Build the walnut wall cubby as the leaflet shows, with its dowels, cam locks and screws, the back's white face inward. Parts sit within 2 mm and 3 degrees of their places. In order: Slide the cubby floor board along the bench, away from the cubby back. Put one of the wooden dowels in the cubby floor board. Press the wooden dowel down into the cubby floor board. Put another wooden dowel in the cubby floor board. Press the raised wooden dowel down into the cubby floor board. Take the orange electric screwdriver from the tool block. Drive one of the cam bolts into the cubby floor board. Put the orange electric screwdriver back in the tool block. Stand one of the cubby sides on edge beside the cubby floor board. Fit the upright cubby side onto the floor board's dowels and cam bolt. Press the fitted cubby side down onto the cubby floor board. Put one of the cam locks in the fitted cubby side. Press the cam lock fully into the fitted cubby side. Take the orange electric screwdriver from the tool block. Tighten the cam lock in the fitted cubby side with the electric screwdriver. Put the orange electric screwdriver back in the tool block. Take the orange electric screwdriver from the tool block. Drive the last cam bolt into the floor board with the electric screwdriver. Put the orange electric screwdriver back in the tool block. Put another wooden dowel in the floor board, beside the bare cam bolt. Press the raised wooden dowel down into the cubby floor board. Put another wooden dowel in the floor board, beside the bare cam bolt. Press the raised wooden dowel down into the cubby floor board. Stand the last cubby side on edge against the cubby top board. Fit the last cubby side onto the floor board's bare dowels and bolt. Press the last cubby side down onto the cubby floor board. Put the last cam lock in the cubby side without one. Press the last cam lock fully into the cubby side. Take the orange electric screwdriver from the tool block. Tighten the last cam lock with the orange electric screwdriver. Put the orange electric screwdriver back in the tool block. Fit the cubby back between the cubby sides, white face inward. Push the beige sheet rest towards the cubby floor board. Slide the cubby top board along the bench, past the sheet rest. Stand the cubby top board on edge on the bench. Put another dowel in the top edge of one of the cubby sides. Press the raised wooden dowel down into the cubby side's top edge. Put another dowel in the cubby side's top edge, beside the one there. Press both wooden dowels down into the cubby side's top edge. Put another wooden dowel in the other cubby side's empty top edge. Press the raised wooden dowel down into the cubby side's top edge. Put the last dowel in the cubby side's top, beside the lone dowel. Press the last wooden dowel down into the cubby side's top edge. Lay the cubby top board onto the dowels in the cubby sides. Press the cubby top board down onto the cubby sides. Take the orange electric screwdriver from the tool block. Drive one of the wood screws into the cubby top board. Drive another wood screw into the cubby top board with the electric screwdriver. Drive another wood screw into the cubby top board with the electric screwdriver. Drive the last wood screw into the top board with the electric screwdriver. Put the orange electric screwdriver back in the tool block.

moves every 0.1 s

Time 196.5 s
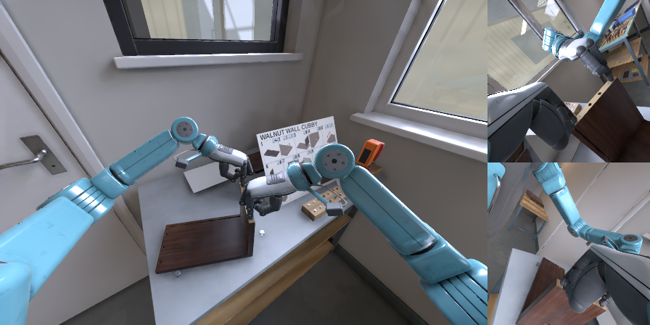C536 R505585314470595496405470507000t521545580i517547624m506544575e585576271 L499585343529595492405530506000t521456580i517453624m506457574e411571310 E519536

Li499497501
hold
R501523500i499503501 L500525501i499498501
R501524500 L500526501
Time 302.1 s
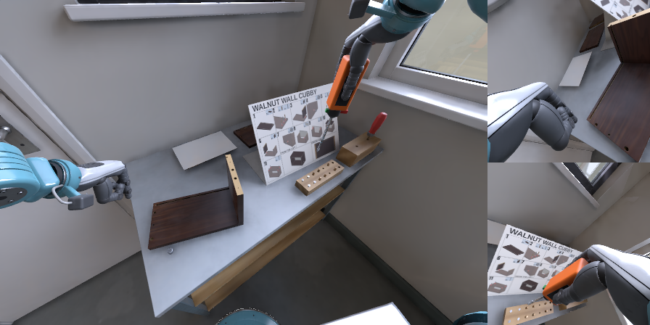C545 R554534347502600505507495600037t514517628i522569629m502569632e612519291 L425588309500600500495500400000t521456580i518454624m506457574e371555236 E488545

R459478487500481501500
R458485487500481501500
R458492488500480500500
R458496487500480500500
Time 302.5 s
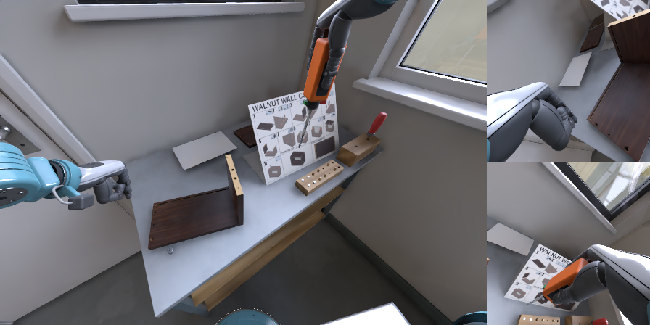C545 R539527343500600506483494598037t514517628i522569629m502569632e604514296 L425588309500600500495500400000t521456580i518454624m506457574e371555236 E488545

R459498487499481501500
R459499487499481501500e483494509
R459499487500481500500e481495510
R458499487500480500500e480497511
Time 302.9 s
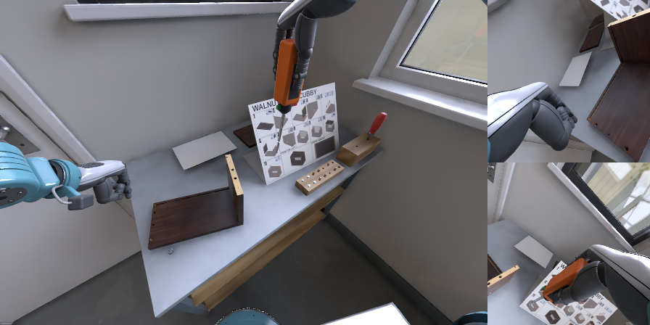C545 R521527337499600505456495589037t514517628i522569629m502569632e596512301 L425588309500600500495500400000t521456580i518454624m506457574e371555236 E488545

R458499487500480501500
R459499488500481501500
R458499487500481500500
R458499488500481500500
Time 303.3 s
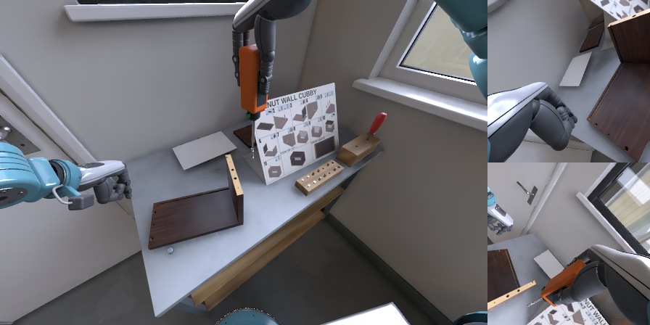C545 R501527331497600504429495571037t514517628i522569629m502568631e585512306 L425588309500600500495500400000t521456580i518454624m506457574e371555236 E488545

R458502487500480501500
R459506487500480501500
R459513487500481501500e472506509
R458519487500481500500e470509509
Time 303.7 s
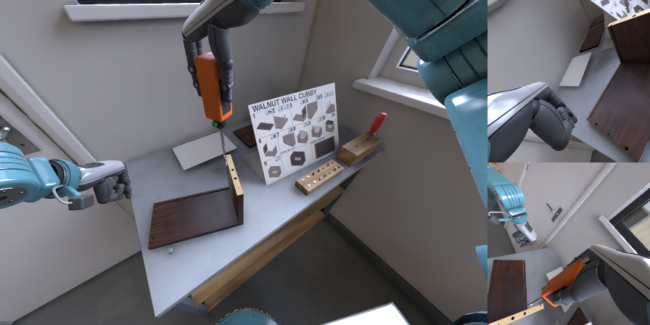C545 R484530325496600503412495548037t514517628i522569629m502568631e573514310 L425588309500600500495500400000t521456580i518454624m506457574e371555236 E488545

R458526487500481500500e470514509
R459531488500481501500e469519509
R460535488500481501500e469523508
R461536488500482501500e468523506
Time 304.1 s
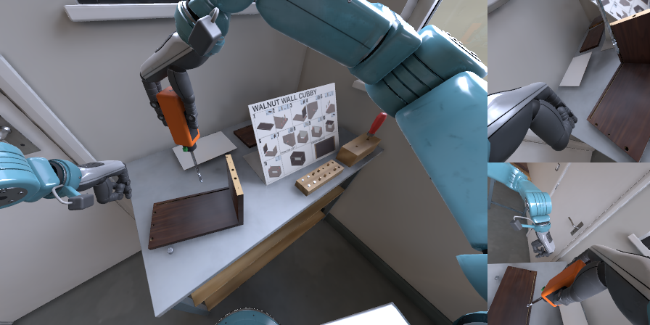C545 R466543320495600501402495521037t514517628i522569629m502568631e560521314 L425588309500600500495500400000t521456580i518454624m506457574e371555236 E488545

R462535488500482500500e468522503
R465532489500483500500e468521501
R472525491500487501500e475516499
R481518494500492501500e483512499
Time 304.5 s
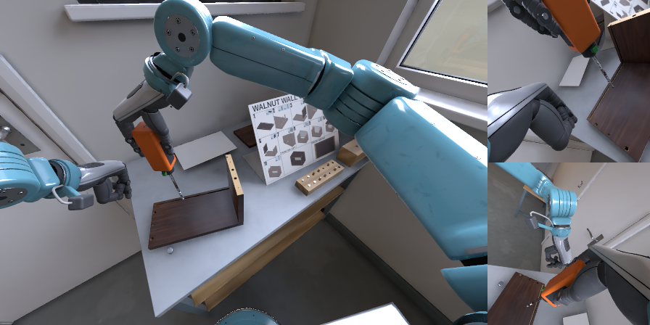C545 R452557315495600500400495498037t514517628i522569629m502568631e547530314 L425588309500600500495500400000t521456580i518454624m506457574e371555236 E488545

R491507497500496501500
hold
hold
hold
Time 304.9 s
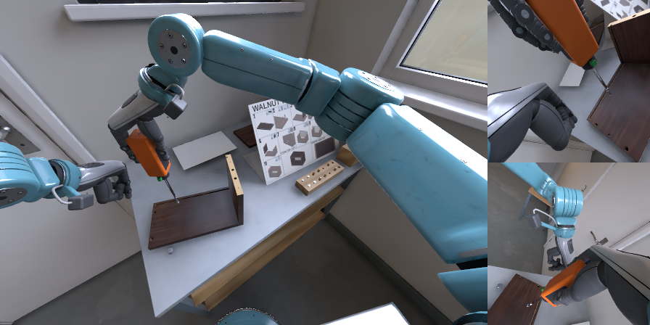C545 R449559314494600500400494494037t514517628i522569629m502568631e545532314 L425588309500600500495500400000t521456580i518454624m506457574e371555236 E488545

R500499500
hold
B500500505
B501501519
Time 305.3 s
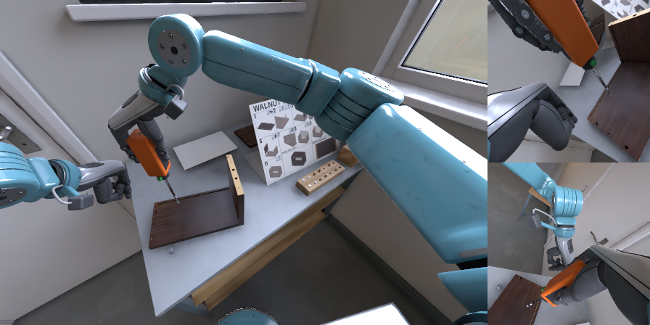C545 R449559314494600500400494494037t514517628i522569629m502568631e545532314 L425588309500600500495500400000t521456580i518454624m506457574e371555236 E488545

B501502537
B502502549
B502502552
B502501545
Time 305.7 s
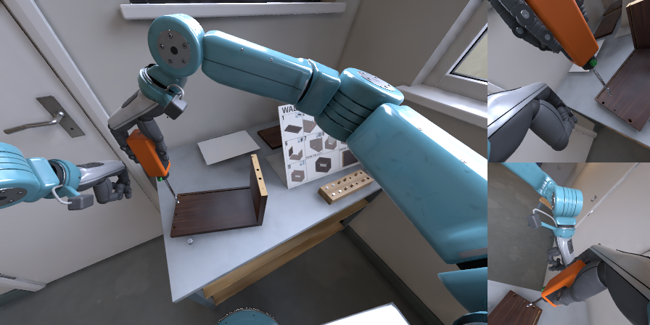C545 R449559314494600500400494494037t514517628i522569629m502568631e545532314 L425588309500600500495500400000t521456580i518454624m506457574e371555236 E488545

B501501529
hold
hold
L501500500500500500500
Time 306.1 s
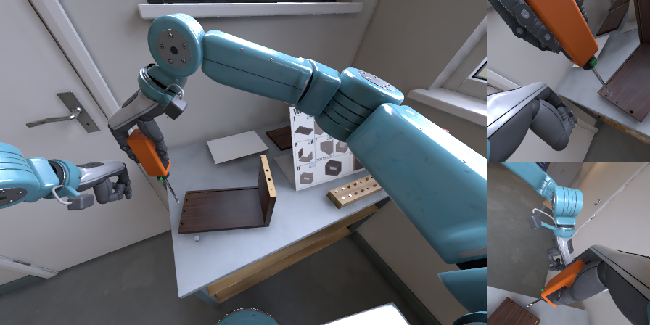C545 R449559314494600500400494494037t514517628i522569629m502568631e545532314 L425588309500600500495500400000t521456580i518454624m506457574e371555236 E488545

L500500500
hold
hold
hold
R500506500 L498500500
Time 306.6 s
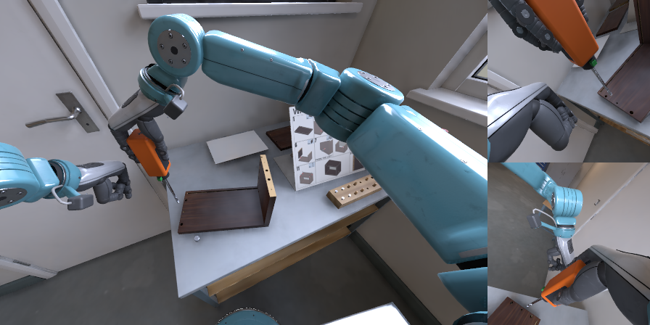C545 R449559314494600500400494494037t514517628i522569629m502568631e545532314 L425588309500600500495500400000t521456580i518454624m506457574e371555236 E488545

R500514501 L497501501
R501521502
R501524502500500499500
R501523501
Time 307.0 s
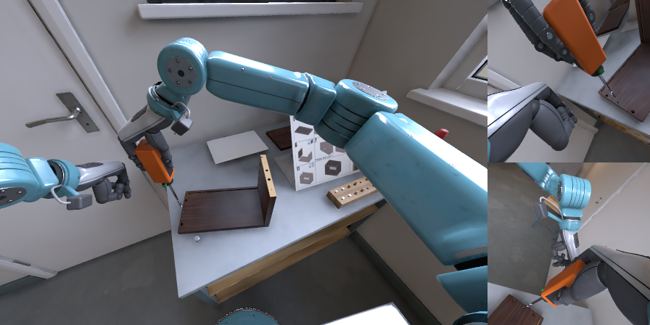C545 R449567315495600500400495495037t514517628i522569629m502568631e546536315 L425588309500600500495500400000t521456580i518454624m506457574e371555235 E488545

R500518499
R500511499
R500507500
hold
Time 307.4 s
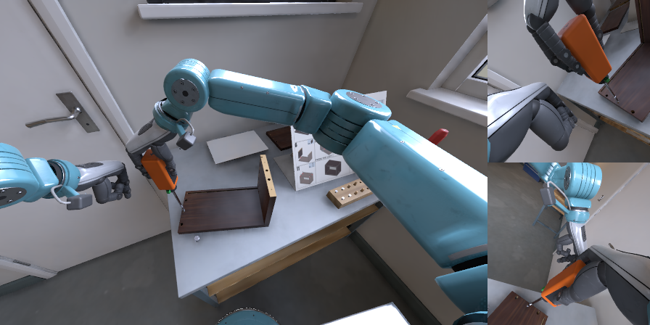C545 R449573315495600500400495495037t514517628i522569629m502568631e546540315 L425588309500600500495500400000t521456580i518454624m506457574e371555235 E488545

R500500500
hold
hold
hold
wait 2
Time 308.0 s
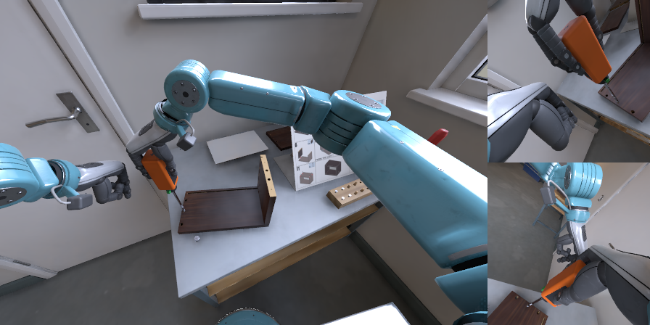C545 R449573315495600500400495494037t514517628i522569629m502568631e546540315 L425588309500600500495500400000t521456580i518454624m506457574e371555235 E488545

hold
hold
R500501500500500501500
R501502500
R501502500500500501500
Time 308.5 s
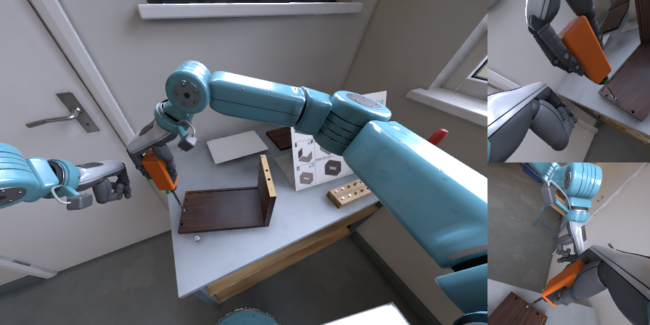C545 R449573315494600500400494494037t514517628i522569629m502568631e547540315 L425588309500600500495500400000t521456580i518454624m506457574e371555235 E488545

hold
hold
hold
hold
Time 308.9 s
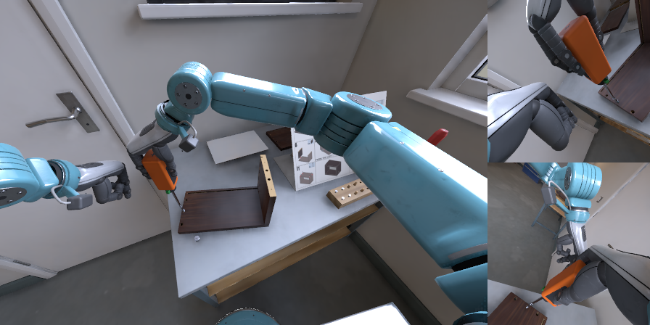C545 R449573315493600500400493494037t514517628i522569629m502568631e547540315 L425588309500600500495500400000t521456580i518454624m506457574e371555235 E488545

hold
hold
R501499501
R501498500
R501498500
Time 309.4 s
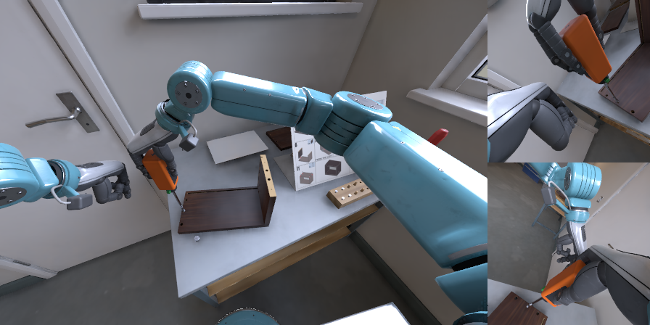C545 R450573315493600500400493494037t514517628i522569629m502568631e547540315 L425588309500600500495500400000t521456580i518454624m506457574e371555235 E488545

R500498500
hold
hold
hold
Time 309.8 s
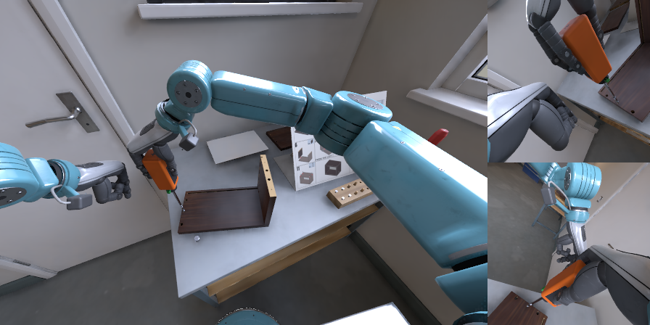C545 R450573315494600500400494494037t514517628i522569629m502568631e547540315 L425588309500600500495500400000t521456580i518454624m506457574e371555235 E488545

hold
hold
hold
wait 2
R500500499
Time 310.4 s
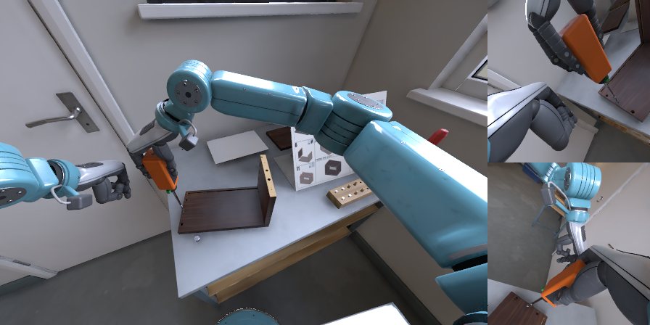C545 R450573315494600500400494494037t514517628i522569629m502568631e547540315 L425588309500600500495500400000t521456580i518454624m506457574e371555235 E488545

R500501499
R500502500
R500502500
hold
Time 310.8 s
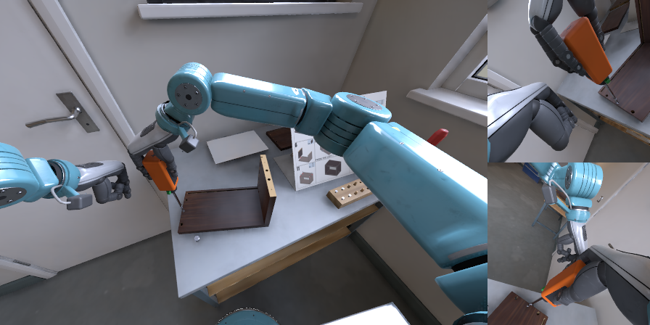C545 R450574315493600500400493494037t514517628i522569629m502568631e547541315 L425588309500600500495500400000t521456580i518454624m506457574e371555235 E488545

R501501500
hold
R500501500
hold
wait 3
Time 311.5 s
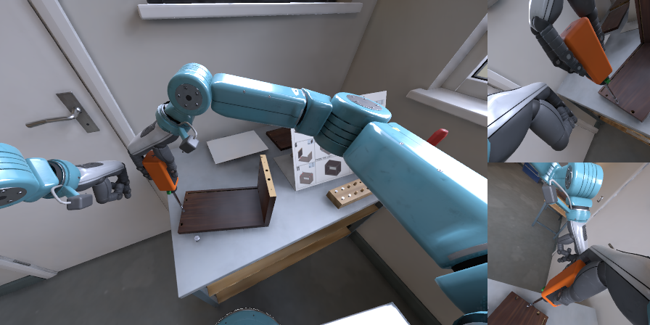C545 R450574315493600500400493494037t513517628i522569629m502568631e547541315 L425588309500600500495500400000t521456580i518454624m506457574e371555235 E488545

hold
hold
hold
R500501500
